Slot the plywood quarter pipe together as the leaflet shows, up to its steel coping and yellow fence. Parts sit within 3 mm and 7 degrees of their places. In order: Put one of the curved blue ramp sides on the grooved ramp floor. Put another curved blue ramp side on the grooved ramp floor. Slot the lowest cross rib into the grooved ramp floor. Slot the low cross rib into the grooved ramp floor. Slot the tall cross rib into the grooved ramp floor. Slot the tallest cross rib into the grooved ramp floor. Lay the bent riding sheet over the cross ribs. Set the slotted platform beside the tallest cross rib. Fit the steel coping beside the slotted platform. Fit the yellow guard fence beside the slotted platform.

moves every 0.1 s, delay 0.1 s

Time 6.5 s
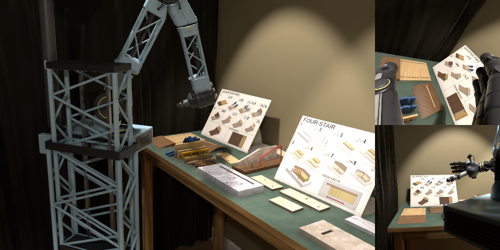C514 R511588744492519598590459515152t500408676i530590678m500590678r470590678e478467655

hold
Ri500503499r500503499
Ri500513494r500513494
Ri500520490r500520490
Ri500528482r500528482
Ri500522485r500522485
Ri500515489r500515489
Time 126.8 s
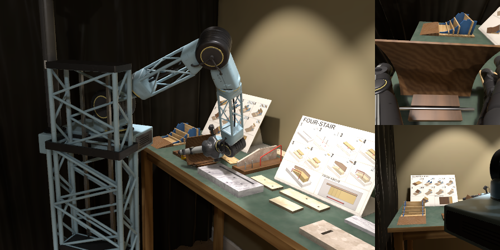C514 R517645713456534583588498547152t500401672i530614665m500596675r470614665e520520605

Rt500505503
Rt500502501
Rr500505496
Rr500505496
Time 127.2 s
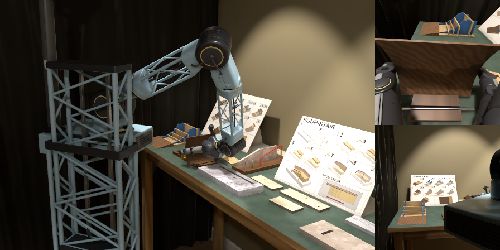C514 R517645713456534583588498547152t500407676i530624657m500591678r470620661e520520605

Rm500497501
Rt500504502i500497502m500492503r500501499
Rt500505502i500493506r500496503
R500499500i500493506r500494505
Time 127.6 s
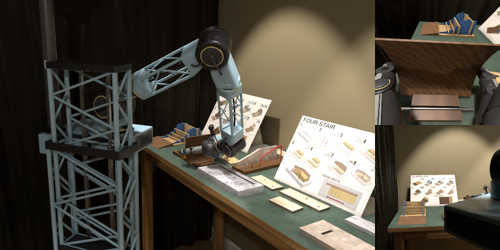C514 R517645713456534583588498547152t500407676i530623659m500590678r470623658e520520605

Ri500492506r500492506
Ri500492506r500492506
R500500500i500493505r500492506
R500500499501500501500i500493505r500493505
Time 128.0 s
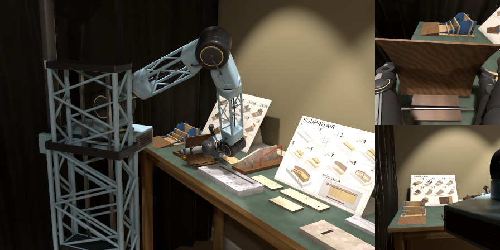C514 R517644713456534583588498547152t500408676i530613666m500590678r470614665e520519605

R501500498503500502500
R502500498505500503500
R502500497506500504500
R501500497507500504500r500498501e506517493
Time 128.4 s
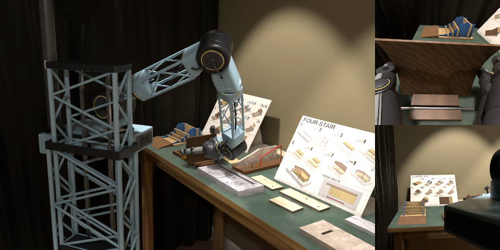C514 R517644712455529585588499547152t500408676i530608670m500590678r470609669e521523604

R501500497507500504500
R501497499506500504500e506510502
R500494501505500503500e504502506
R499492503503500502500e502498506
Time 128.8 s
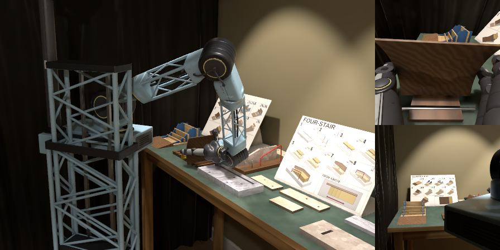C514 R518643711454518587588499547152t500408676i530608670m500590678r470607670e523529602

R498492502502500501500e500497502
R499494501
hold
hold
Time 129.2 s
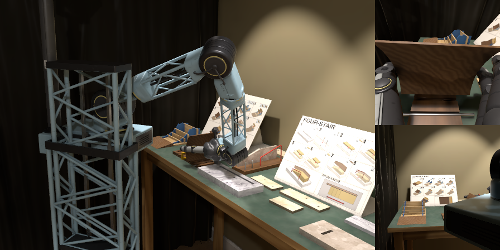C514 R517641712453516587588499547152t500408676i530608670m500590678r470607670e524527603

hold
R500493500
R500486501500499500500
R499479503500495499500
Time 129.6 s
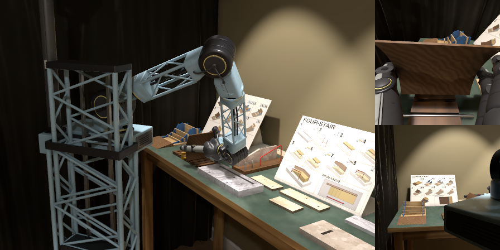C514 R517639712453516587588499547152t500408676i530608670m500590678r470607670e523527603

R498478507499490498500
R498482514498483496500
R496489519497476495500
R495495522497472494500
